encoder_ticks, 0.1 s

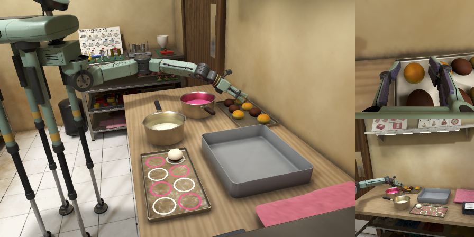R joints -42 91 92 74 -53 -43 123, 1046 58 51, 83 0 -56, 8 -99 11, 67. Torso joints 595. Base. Camera 780 -1249 556, -5 90 -43, 100 3 -5
1568,3086,3100,2885,1446,1556,3446,67,595,0,0,2048

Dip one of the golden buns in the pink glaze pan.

1568,3071,3106,2877,1443,1580,3467,67,595,0,0,2048
